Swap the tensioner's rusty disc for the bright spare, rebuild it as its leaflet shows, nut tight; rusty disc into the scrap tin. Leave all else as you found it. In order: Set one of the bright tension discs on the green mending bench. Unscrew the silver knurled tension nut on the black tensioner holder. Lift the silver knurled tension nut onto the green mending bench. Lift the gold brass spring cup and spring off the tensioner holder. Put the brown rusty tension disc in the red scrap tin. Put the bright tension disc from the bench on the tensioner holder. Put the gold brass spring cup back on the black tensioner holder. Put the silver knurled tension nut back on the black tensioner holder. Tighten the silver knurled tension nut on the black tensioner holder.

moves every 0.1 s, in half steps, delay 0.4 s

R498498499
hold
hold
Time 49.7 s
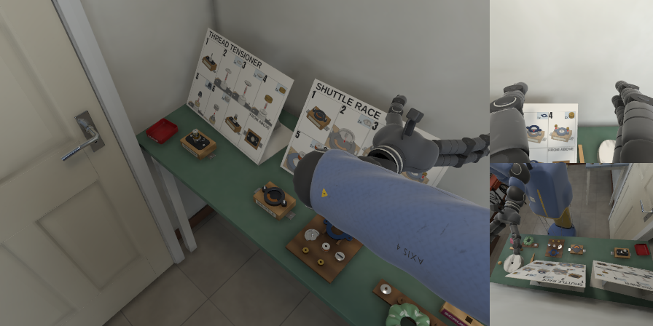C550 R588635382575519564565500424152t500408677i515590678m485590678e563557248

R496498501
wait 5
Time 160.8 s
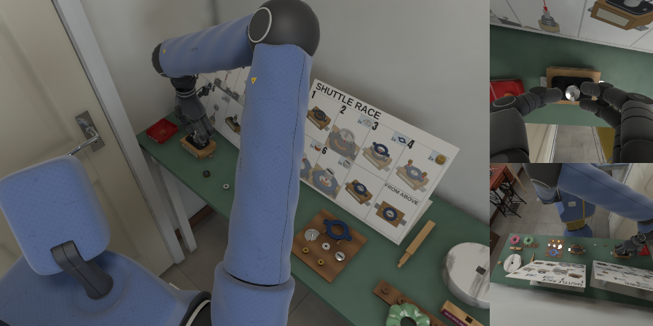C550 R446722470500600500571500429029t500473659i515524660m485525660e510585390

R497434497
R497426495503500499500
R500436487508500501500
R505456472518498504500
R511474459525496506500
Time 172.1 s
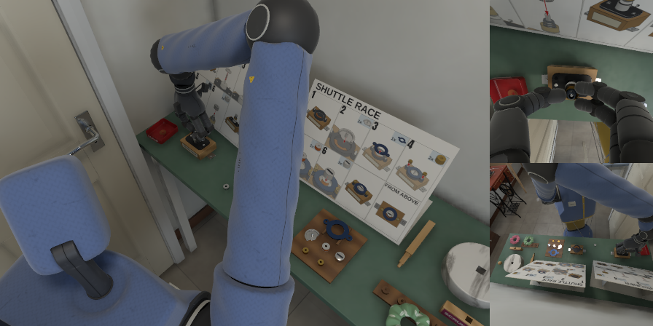C550 R446718470500600500571500429012t500480659i515515660m485516660e510583388

hold
hold
Rt500501499m500499499
Rt500500501i500500501m500499500
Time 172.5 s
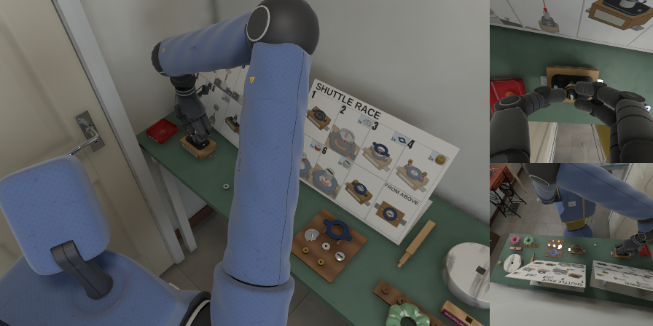C550 R446720470500600500571500429012t500480659i515514660m485516660e510584389

Rt500498500i500502500m500502500
Rt500497500i500503500m500503500
Rt500495500i500505500m500505500
Rt500496500i500508500m500506500
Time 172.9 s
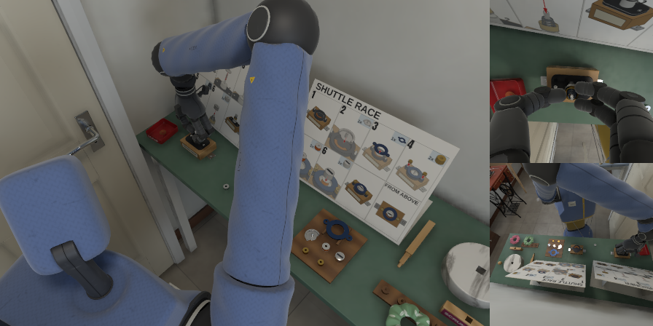C550 R446720470500600500571500429012t500480659i515514660m485516660e510584389

Ri500506500m500505500
Rt500499499
hold
hold
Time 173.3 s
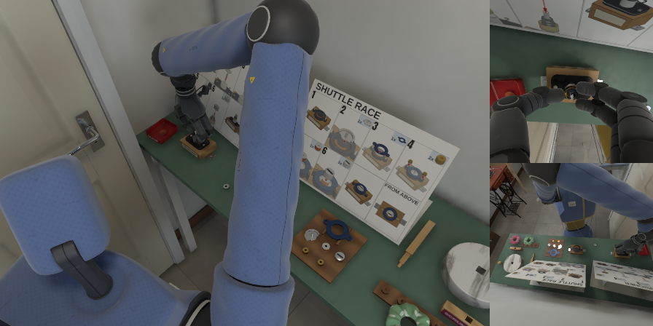C550 R446720470500600500571500429018t500477659i515517660m485519660e510584389

R499484497
R499456497
R499436497
R499428496503500499500
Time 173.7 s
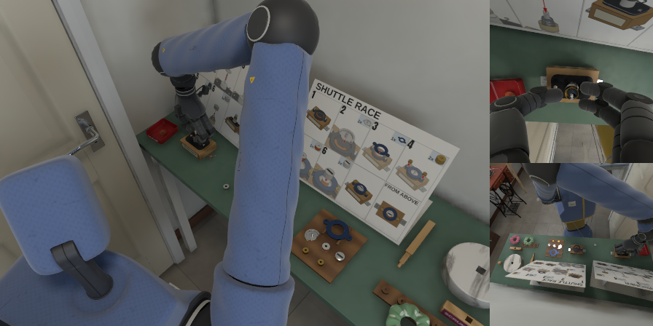C550 R446720470500600500571500429026t500475658i515523660m485523660e510584389

R505442485508502501500
R512460470514504502500
R522478452522504505500
R530488438530506505500e588474434
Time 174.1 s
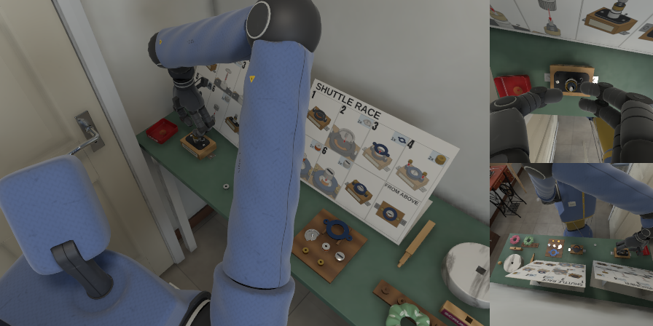C550 R447711469500600500571500429026t500475658i515523660m485523660e510580385

R537498424531508508500e593478427
R539504412527508509500
R543512407515508505500
R544520409497510501500e558498456
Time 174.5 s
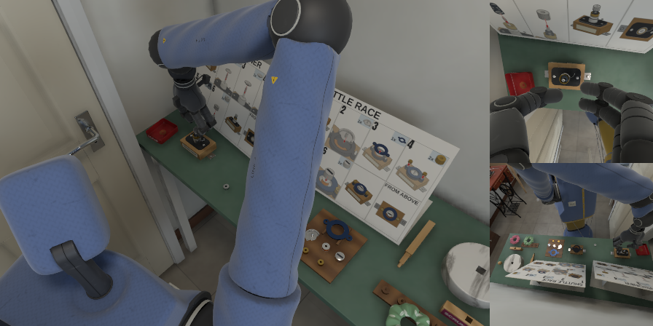C550 R450703462498599514568511428026t500475658i515523660m485523660e519574375

R541524419480510498500e535502477
R536526428468508496500e518506497
R528528440464506495500e507510511
R524526453470506495500e500512519
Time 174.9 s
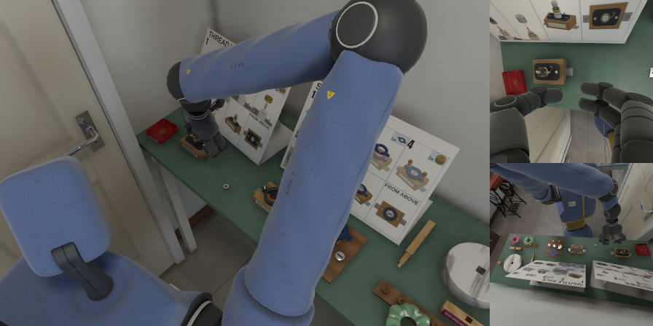C550 R459705443495595530563526427026t500475658i515523660m485524660e538570359

R517526466477504495500e498512520
R509524478484502497500e497512522
R502526486490502499500
R501528492494500498500
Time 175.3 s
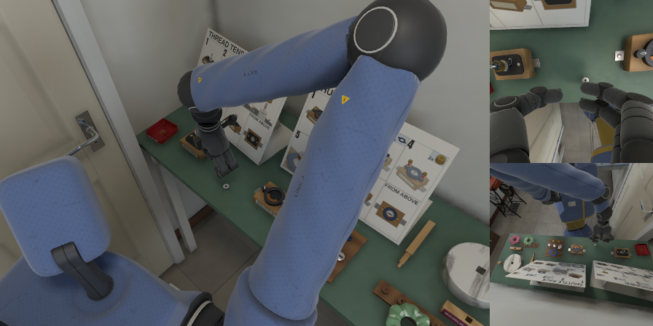C550 R467711428498599510558510419026t500475658i515523660m485524660e543570356

R499528497
R498524499
R498516499
R498508499
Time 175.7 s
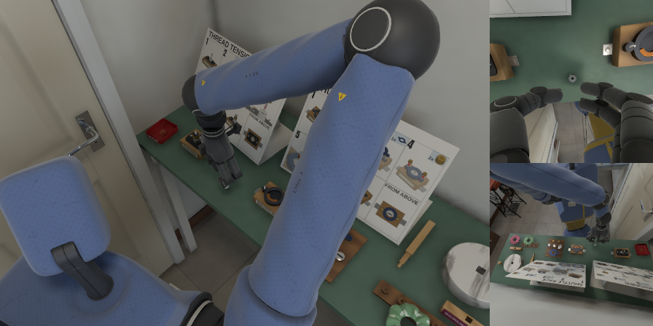C550 R470717423500600501557501418026t500475658i515523660m485524660e543573359

R496500499
hold
hold
hold
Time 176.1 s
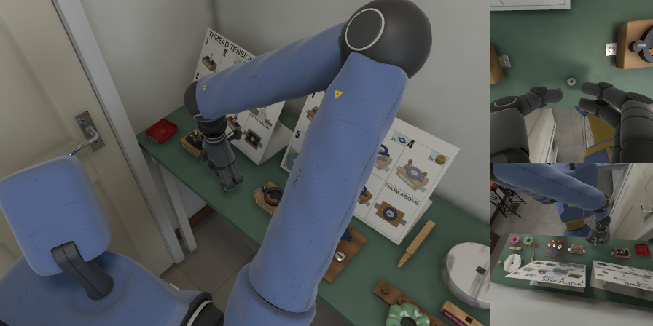C550 R470722423500600500557500418026t500475658i515523660m485524660e543575364

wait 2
R501516504
R505534510
R504540508e502522526
R501536504e499518523
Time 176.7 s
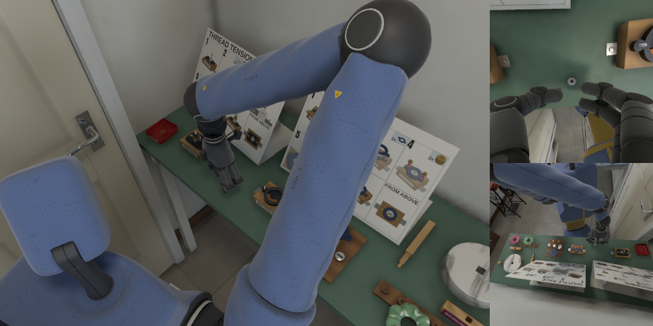C550 R470722423500600500557500418026t500475658i515523660m485524660e543576364

R498528499e500516519
R498522499e503516518
R499516497e505512512
R498508499
